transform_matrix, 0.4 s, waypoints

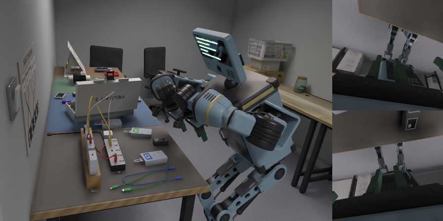R 400 44 128, -49 -5 -87, 9 -100 1, 30. L 380 201 158, -50 -5 -87, 9 -100 0, 30. Base. Camera 897 1059 630, -35 -87 -35, -94 34 9
right matrix: 0.865 0.090 -0.493 0.400 0.075 -0.996 -0.052 0.044 -0.496 0.008 -0.868 0.128; gripper: 0.030
left matrix: 0.863 0.092 -0.497 0.380 0.080 -0.996 -0.045 0.201 -0.499 -0.001 -0.866 0.158; gripper: 0.030
base: 0.000 0.000 0.000

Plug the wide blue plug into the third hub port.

right matrix: 0.865 0.091 -0.493 0.400 0.075 -0.996 -0.052 0.044 -0.496 0.008 -0.868 0.128
left matrix: 0.863 0.092 -0.497 0.380 0.080 -0.996 -0.046 0.201 -0.499 0.000 -0.866 0.158
base: 0.012 0.064 0.000
